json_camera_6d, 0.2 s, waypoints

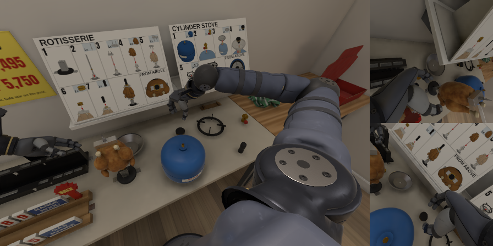R -25 -38 590, 0 71 71, -71 -50 50, 44, tips 15 17 124, 24 76 125, 6 76 126, -10 40 66, -22 39 59. L -430 101 526, 92 36 15, 12 11 -99, 69, tips 15 -6 125, 23 -91 126, 6 -90 125, -10 -40 65, -21 -39 59. Base. Head -40 45. Camera 663, 0 -71 -71
{"right": {"position": [-0.025, -0.038, 0.590], "rotation": [-0.708, 0.496, -0.502, -0.706, -0.502, 0.499], "gripper": 0.044, "thumb": [0.015, 0.017, 0.124], "index": [0.024, 0.076, 0.125], "middle": [0.006, 0.076, 0.126], "ring": [-0.010, 0.040, 0.066], "little": [-0.022, 0.039, 0.059]}, "left": {"position": [-0.430, 0.101, 0.526], "rotation": [0.369, -0.928, -0.055, 0.120, 0.106, -0.987], "gripper": 0.069, "thumb": [0.015, -0.006, 0.125], "index": [0.023, -0.091, 0.126], "middle": [0.006, -0.090, 0.125], "ring": [-0.010, -0.040, 0.065], "little": [-0.021, -0.039, 0.059]}, "base": [0.000, 0.000, 0.000], "head": [-0.699, 0.784]}

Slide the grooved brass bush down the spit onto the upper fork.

{"right": {"position": [-0.025, -0.038, 0.590], "rotation": [-0.708, 0.496, -0.502, -0.706, -0.502, 0.499], "gripper": 0.045, "thumb": [0.015, 0.017, 0.124], "index": [0.024, 0.077, 0.125], "middle": [0.006, 0.077, 0.125], "ring": [-0.010, 0.040, 0.066], "little": [-0.021, 0.039, 0.059]}, "left": {"position": [-0.429, 0.110, 0.545], "rotation": [0.501, -0.858, -0.110, 0.141, 0.206, -0.968], "gripper": 0.066, "thumb": [0.015, -0.008, 0.125], "index": [0.023, -0.088, 0.125], "middle": [0.006, -0.087, 0.125], "ring": [-0.010, -0.040, 0.066], "little": [-0.021, -0.039, 0.059]}, "base": [0.000, 0.000, 0.000], "head": [-0.697, 0.784]}
